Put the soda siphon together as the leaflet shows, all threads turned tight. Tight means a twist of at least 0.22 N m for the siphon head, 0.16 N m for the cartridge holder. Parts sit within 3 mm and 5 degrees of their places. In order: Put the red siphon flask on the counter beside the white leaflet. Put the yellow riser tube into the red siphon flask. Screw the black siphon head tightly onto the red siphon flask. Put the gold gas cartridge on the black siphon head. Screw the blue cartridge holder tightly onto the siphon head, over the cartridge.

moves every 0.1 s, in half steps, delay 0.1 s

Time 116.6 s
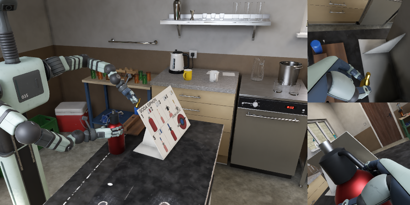C524 R442658534541513590591500458076t514497605i519582605m504589605r490591602e373618452 L472645591552537423473422443006t513474604i513448605m506463555r491465549e383592643

R498506495 L531424433442516538500m500500498
L525428430440516539500r500500499
Rt497535498i497484501r502494502 L517432429439516541500t501490497i501510497
L497444430438516544500t502489497i502511497
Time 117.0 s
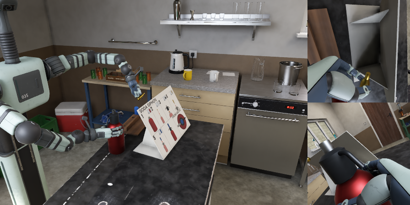C524 R442658534541514590591500458076t515497605i519582605m504589605r490591602e373618452 L478629576536512407495401485006t513473604i513448605m506463553r491464547e397584637

L472458433439516551500
L449474439442516555500t501489497
L434484444446516556500
L427496450451516554500
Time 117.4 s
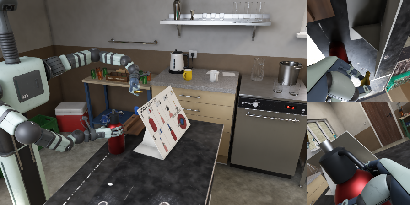C524 R442658534541514590591500458076t515497605i519582605m504589605r490591602e373618452 L472620562526482405533409526005t514473604i513448605m506463553r491464547e400584635

L426500454454516551500
Rt496535498 L429500457458514548500
L432500460460512547500
L431498458461512545500
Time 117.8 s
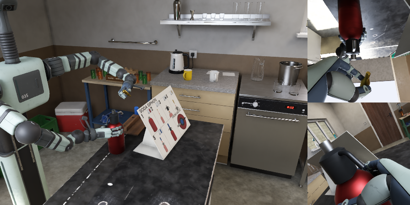C524 R441658534541514590591500458076t514497605i519582605m504589605r490591602e373618452 L457620553527462411566441546005t513473604i513448605m506463553r491464547e400589635

L426498454458514548500
L436502455461512545500
L455510456468508539500
L476514458476504527500
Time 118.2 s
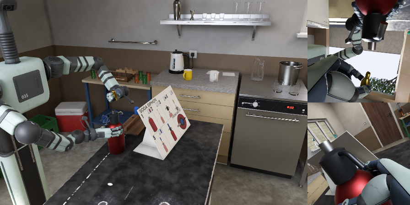C524 R441658534541514590591500458076t514497605i519582605m504589605r490591602e373618452 L443620544535450421584480550005t513473604i513448605m506463553r491464547e405600628

L492516465486500518500
L500516472491500512500e509538478
L501516475492500510500e503538482
L501514481495500507500e501528487
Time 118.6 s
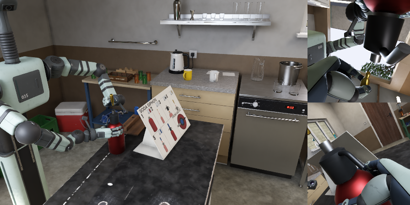C524 R442658534541513590591500458076t514497605i519582605m504589605r490592602e373618452 L441624538541447426587497550005t514473604i513448605m506463553r491464547e408608623

L500504489
hold
hold
hold
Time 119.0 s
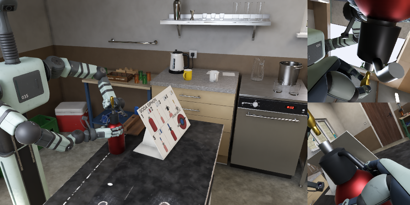C524 R441658534541514590591500458076t514497605i519582605m504589605r490592602e373618452 L442625536542446427587500550005t514473604i513448605m506463553r491464547e408610622

L497504501
L499508502
L499510502
L498510499e491512501
hold
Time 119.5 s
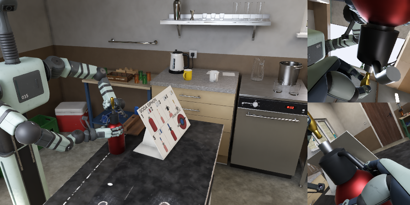C524 R441658534541514590591500458076t513497605i519582605m504589605r490592602e373618452 L442627537542447427587500550005t514473604i513448605m506463553r491464547e407612622

R498508495
hold
hold
L498502499
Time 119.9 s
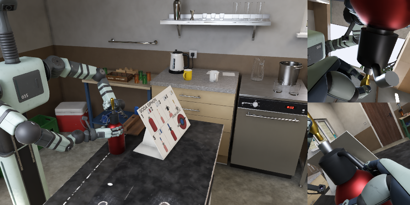C524 R442658534541513590591500458076t513497605i519582605m504589605r491592602e373618452 L442628537542447427587500550005t514473604i513448605m506463553r491464547e406612622

L497504501
L497506501
L498506499
L497506497
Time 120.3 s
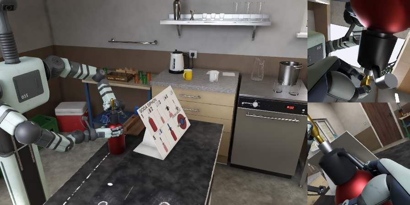C524 R441658534541514590591500458076t513497605i519582605m504589605r491592602e373618452 L442629537542447427587499550005t514473604i513448605m506463553r491464547e406613622

L497504497e493510502
L499502497
hold
hold
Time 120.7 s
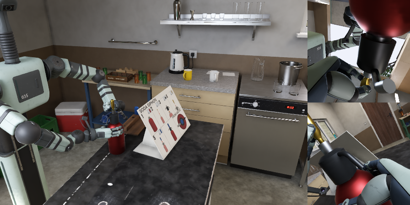C524 R441658534541514590591500458076t514497605i519582605m504589605r491592602e373618452 L442630537542447427587500550005t514473604i513448605m506463553r491464547e405614622

hold
L498506499
L498510499
L497512497
L497512497
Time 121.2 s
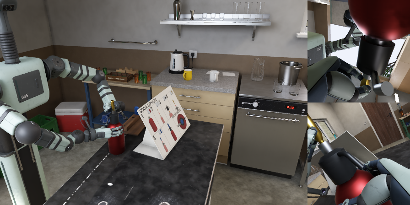C524 R441658534541513590591500458076t513497605i519582605m504589605r491592602e373618452 L442632537542447427587500550005t514473604i513448605m506463553r491464547e405616621

hold
L498502499
hold
Rm500490501r500494501
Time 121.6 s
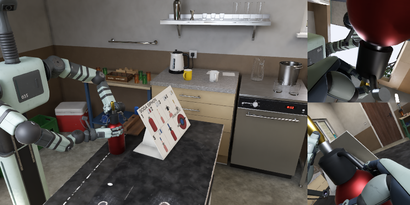C524 R441658534541514590591500458075t513497605i519582605m504589605r491592602e373618452 L442633537542446427587499550005t513473604i513448605m506463553r491464547e405617621

Lt501492498i501508498
Lt500497499i500503499
L498500499t500501500i500499500
hold
Rt498536498r501495501 Lt500501500
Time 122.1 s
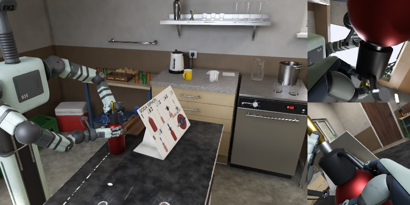C524 R441658534541513590591500458076t513497605i519582605m505589605r490592601e373618452 L442633537542447427587500550007t512474604i513446606m506463553r491464547e405617621

L497498501t500501500i500499500
L495498502t500503500i500497500
L489498513t500506500i500494500m500501503r500501502e488498515
L482498525t501510500i500491500m500500505r500501504e478496524
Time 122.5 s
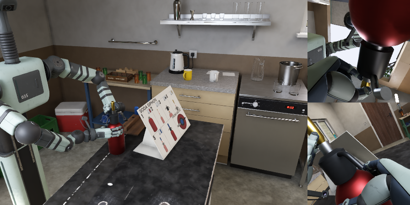C524 R441658534541513590591500458075t513497605i519582605m505589605r490592601e373618452 L441633538542447427587500550010t512476604i513444606m506463553r491464547e404616622

L478496534t501511500i500490500m500500505r500501504e477492525
L477496536t500512500i500489500m500500505r500501505e478492524
L479498532t500512500i500489500m500500504r500501504e479494522
L482498525500500500500t500512500i500489500m500500503r500500503e480496518
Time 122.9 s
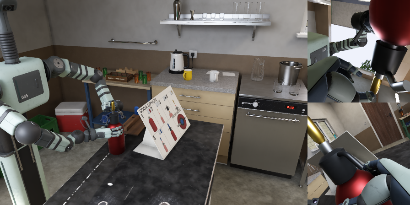C524 R441658534541513590591500458075t513498605i519582605m505589605r490592601e373619452 L437633545542447427587500550029t513489604i513432606m506463559r491466553e399615628

L489498513t500512500i500489500r500500502
Rt499535498r500496501 L495498502t500512500i500489499m500500501
Lt500510499i500490498
Li500494499
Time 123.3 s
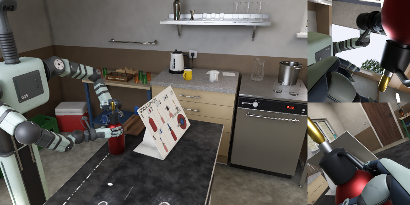C524 R441658534541513590591500458075t513498605i519582605m505589605r490592601e373618452 L435632548542447427587500550052t513505605i513417605m506463562r491466555e398614629

hold
hold
hold
hold
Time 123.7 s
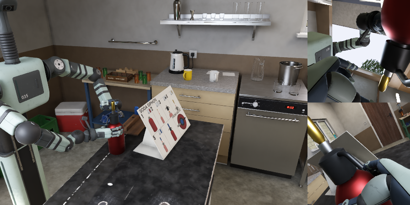C524 R441658534541513590591500458075t514497605i519582605m505589605r490592601e373619452 L435632548542447427587500550058t513508604i513413604m506463562r491466555e398614629

Li501500500m499500504
Lt500501500i503499500m499496519
Lt500502500i506498500m499476537
Lm499457537
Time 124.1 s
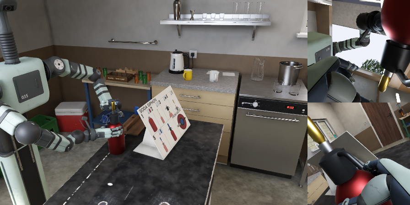C524 R441658534541513590591500458075t514498605i519582605m505589605r490592601e373619452 L435632548542447427587500550059t513509604i515413605m505462575r491466555e398614629

Li504498500m500456523
Lm502468506
Lm501484500
Lm501493499
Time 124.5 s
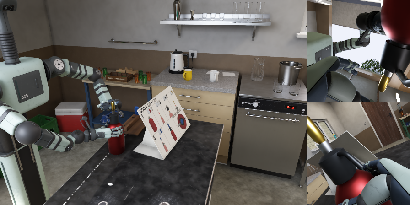C524 R441658534541513590591500458075t514498605i519582605m505589605r490592601e373619452 L435632548542447427587500550081t513510603i520412605m505414606r491466555e398614629

hold
L502498501501500498500t500495501i500502500m500502500
L520496510508500486500t500491501i500505500m500506500
L541494521518500471500t500489501i500508500m500509500
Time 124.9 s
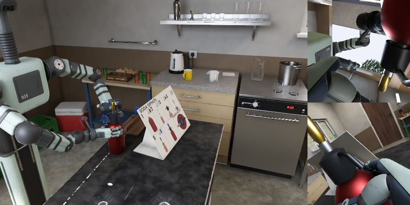C524 R441658534541513590591500458075t514498605i519582605m505589605r490592601e373619452 L436632549541447426587498550081t513507604i520415606m505412605r491466555e398614629

L564490529529500453500t500489500i500508499m500510500
L574488536535500445500t500489500m500511500
L566484530530500452500t500490500i500505499m500511500
Rt497535498i498485502m499490501r501495501 L548484521522500461500t500495500i501504500m500511500e513450505
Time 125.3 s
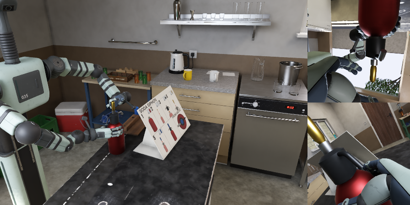C524 R441658534541513590591500458075t514498605i519582605m505589605r490592601e373618452 L449631555523452416579459546056t513494605i519425605m505425605r491466555e404603629

L537484515519500467500t500496500i501505500m500505500e510448506
L535484516519500469500i500505500m500504500e516452498
L537484515519498469500i500505500
L540484513519498467500t500497500i500501500m500503500
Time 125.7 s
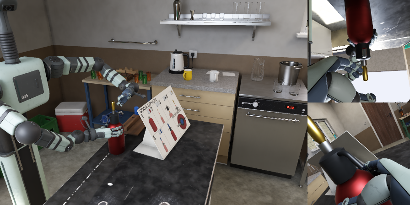C524 R441658534541513590591500458075t514498605i519583606m505590605r490592601e373619452 L458628559512459409566435538045t513489605i520431605m505432605r491466555e406593629

L542484514522500466500t500501500i500501500m500501500
L539484515521500468500t499500500i500501500
L540482518523500464500t500501500m500499500
L546482525529500453500
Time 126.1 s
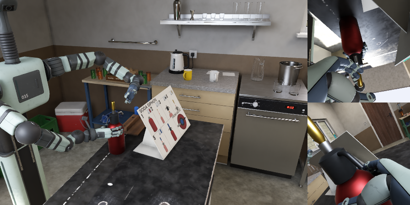C524 R441658534541513590591500458075t514498605i519583606m505590605r490592601e373619452 L467625562504471404546416527042t512488605i520433605m505434605r491466555e410582625

L552482531536502446500
L549486541543504440500
L539496550549504440500
L522508560553504441500
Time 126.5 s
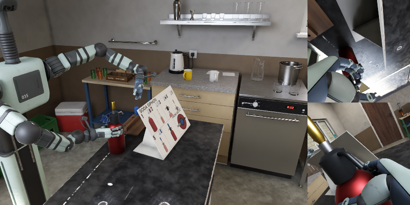C524 R441658534541513590591500458075t514498605i519583606m505590605r490592601e373618452 L477623569495499400507400500043t513488605i520433605m505433605r491466555e414565617

L503518568557504443500e491400447
L488528575560506446500
L476538583566506446500
L471544585567506451500e493440431
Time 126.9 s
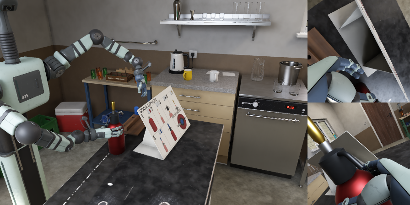C524 R441658534541513590591500458075t514498605i519583606m505590605r490592601e373619452 L478628585500542409465415461043t513488605i520433605m505433605r491466555e411544603

L469546585565504459500
L469550585561502470500
L472552582559500482500
L473556580555498496500
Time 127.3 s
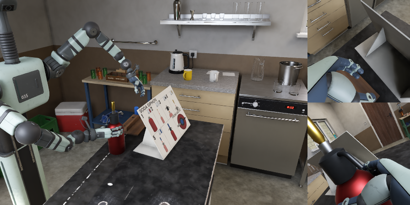C524 R441658534541513590591500458075t514498605i519583606m505590605r490592601e373619452 L473640604514577437445454431043t513488605i520433605m505433605r491466555e412540592

L475558576551492507500
Rt496534498i497485501r501494502 L475558576547488512500
L475560574545488516500
L479560571545488516500
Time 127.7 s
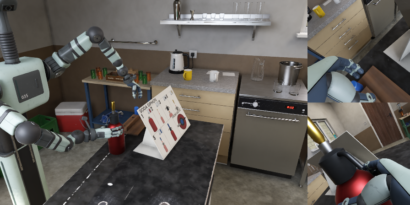C524 R441658534541513590591500458075t514498605i519582606m505590605r491592601e373618452 L468653622512595470451480415043t513488605i520433605m505433605r491466555e421549582

L481560565544490515500
L483556549533492515500
L491548524519496512500
L495534507510498508500
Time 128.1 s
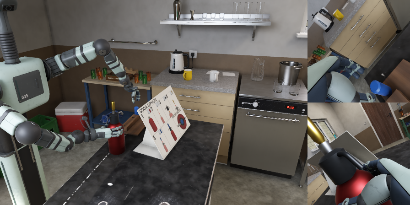C524 R441658534541513590591500458075t514498605i519582605m505590605r491592601e373618452 L464666636503600498457499410043t513488605i520433605m505433605r491466555e428565576

L497514501
hold
hold
L500516496
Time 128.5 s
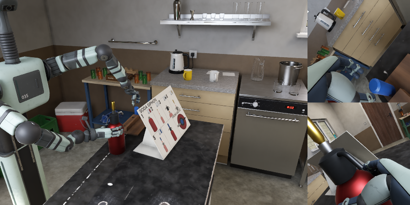C524 R442658534541513590591500458075t514498605i519582605m505590605r491592601e373618452 L464669636500600500458500409043t513488605i520433605m505433605r491466555e428567576

L502536494
Rm500489501r501493502 L503546497
L501544498
L498534499500500500500
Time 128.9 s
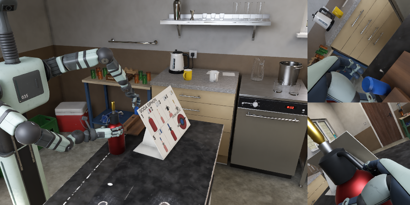C524 R441658534541513590591500458075t514498605i519582605m505589605r491592601e373618452 L465677636500600500458500409043t513488605i520433605m505433605r491466555e430574577

L498522499
L499510497
hold
hold
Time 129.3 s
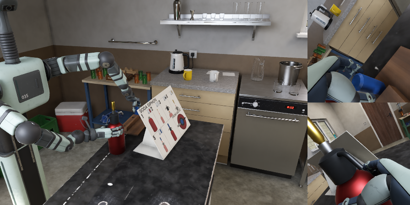C524 R442658534541513590591500458075t514498605i519582605m505589605r491592601e373618452 L465682635500600500458500409043t513488605i520433605m505433605r491466555e430577577

L498496499
Lt500498500i500502500m500502500
Lt500495500i500505500m500505500
Li500505500
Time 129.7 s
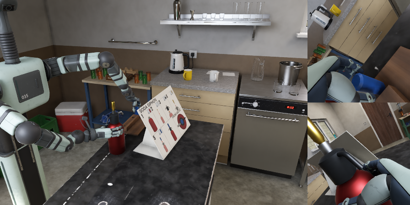C524 R442658534541513590591500458075t514498605i519582605m505589605r491592601e373618452 L465681635500600500458500409041t513488605i520434605m505434605r491466555e430577577

Lt500495500i500505500m500505500
Lt500496500i500505500m500505500
Lt500496500i500505500m500505500
Lt500495500i500505500m500505500
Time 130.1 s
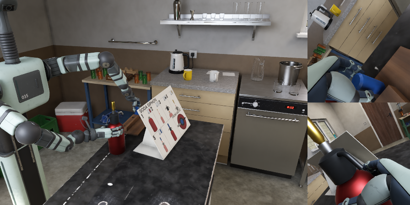C524 R442658534541513590591500458075t514498605i519582605m505589605r491592601e373618452 L465681635500600500458500409029t513482605i520441605m505441605r491466555e430577577

Lt500495500i500505500m500505500
Lt500500499i500501500m500505500
Lt500495499i499503499m500502499
Lt501485497i499507498m500504498r500500498
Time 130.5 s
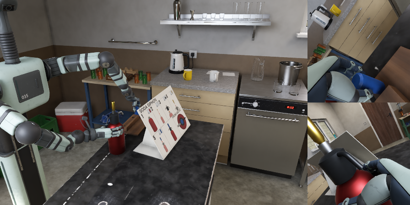C524 R442658534541513590591500458075t514498605i519582605m505589605r491592601e373618452 L465681636500600500458500409025t513482605i520443606m505445606r491466555e430577577

Rt497534498r501492502 Lt502477493i499510497m500507496
Lt502475492i499512497m500510496r500500497
Li498513496
Lr500500498
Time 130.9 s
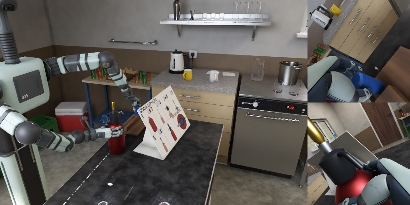C524 R442658534541513590591500458075t514498605i519582605m505589605r491592601e373618452 L465681635500600500458500409022t512478604i521443606m505445605r491466553e430577577

Lt503477492m499511496r500500498
Lr500500498
L498496499
L498480499r500499498
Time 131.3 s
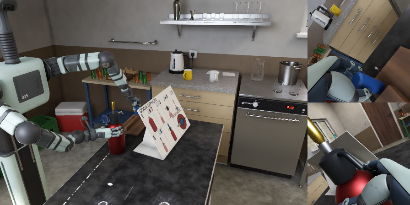C524 R442658534541513590591500458075t514498605i519582605m505589605r491592601e373618452 L465681635500600500458500409022t512478604i520443605m505445605r491466550e430577577

L499458497
L498436495e492452486
L497420490500498500500r500499498e486438480
L493414469500484500500e482430465
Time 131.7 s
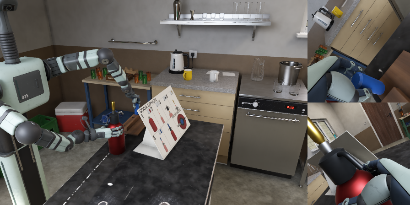C524 R442658534541513590591500458075t514498605i519582605m505589605r491592601e373618452 L465671635500600500458500409022t512478604i520443605m504445605r491465549e428567575

L487418445500470500500e476430447
L484424427502460501500
L481432417502454501500
L481432411500448500500
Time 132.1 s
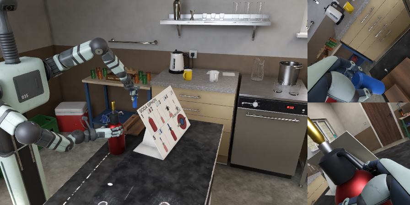C524 R442658534541513590591500458075t514498605i519582605m505589605r491592601e373618452 L462655623500600500480500402022t512478604i520443605m504445605r491464547e422552562

L480436413499446502500
L480436413501442503500
L483436412502440501500
L483434412500438500500
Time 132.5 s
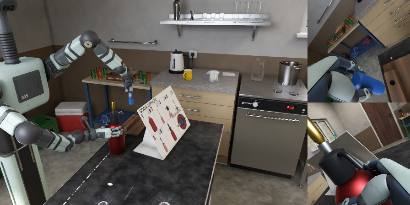C524 R442658534541513590591500458075t514498605i519582605m505589605r491592601e373618452 L458641604500600500521500402022t512478604i520443605m504445605r491464547e414543554

L481434411500436500500
L481436411500434500500
L484436410499434502500
L483436412499436502500
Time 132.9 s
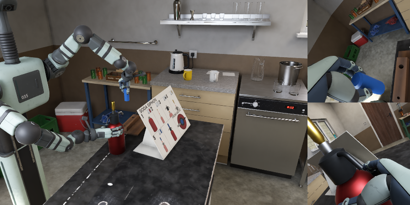C524 R442658534541513590591500458075t514498605i519582605m505589605r491592601e373618452 L453627586500600501564500423022t512478604i520443605m504445605r491464547e409538553

Rt498534498i497486501m499490501r500491503 L483436412500438500500
L481436411500440500500
L481436411500442500500
Rr501490503 L482442414497446501500
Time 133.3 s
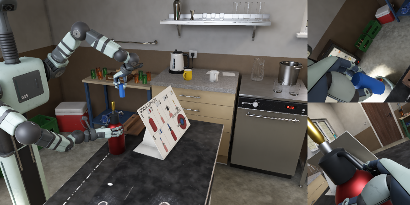C524 R441658534541513590591500458075t514498605i519582605m505589605r490592601e373618452 L449613567500600501591500460022t512478604i520443605m504445605r491464547e407534555

L483450416497452501500
L483464418500458500500e502498512
Rr501489503 L483480422500466500500e508504512
L484492427500470500500e514510508
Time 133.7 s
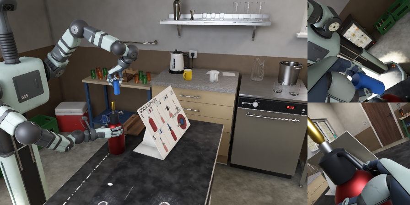C524 R441658534541513590591500458075t514498605i519582605m505589605r490591602e373618452 L445603549500600500600500493022t512478604i520443605m504445605r491464547e406533558

L485502434500476500500e516516502
L487508445500484500500e516518498
L490512460e514518497
L495508479e510512497
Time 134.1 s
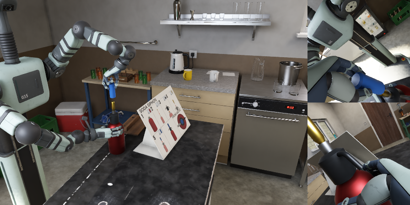C524 R441658534541513590591500458075t515498605i519582605m505589605r491591602e373618452 L443604536500600500600500508022t512478604i520443605m504445605r491464547e409536558

Le506506496
hold
Rt495534498m500490501
hold
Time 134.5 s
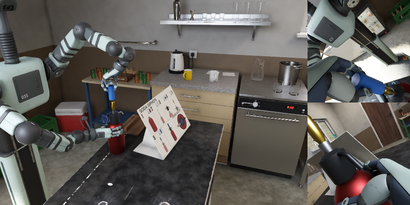C524 R441658534541513590591500458075t515498605i519582605m505589605r491591602e373618452 L442605535500600500600500508022t512478604i520443605m504445605r491464547e410536558

hold
L496500499
L496502499
L498502499500498500500
